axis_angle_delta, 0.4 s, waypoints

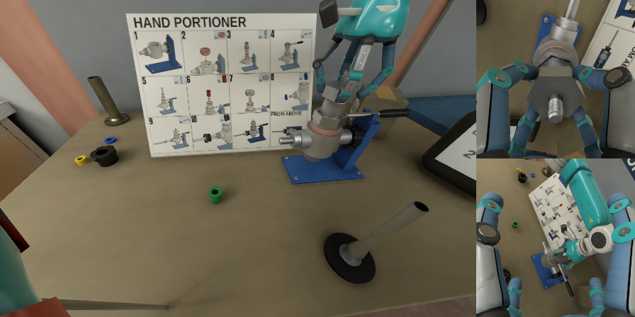R 333 -82 1408, 17 83 -53, 94 -29 -16, 126, tips 0 -73 123, 72 0 123, 0 72 123, -72 0 123. L 509 26 1119, 0 0 -100, -15 99 0, 53, tips 0 33 123, 33 0 123, 0 -33 123, -32 0 123. Base. Head 30 43. Camera 148 41 1228, 63 36 -68, 50 -87 0

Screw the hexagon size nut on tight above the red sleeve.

left position: 0.0 0.0 0.0; rotation: 0.00 0.00 -1.00 20.9; gripper: 3.6; thumb: 0.0 -0.5 -0.1; index: -0.9 0.0 -0.2; middle: 0.0 0.8 -0.1; ring: 0.9 0.0 -0.2
base: 0.0 0.0 0.0
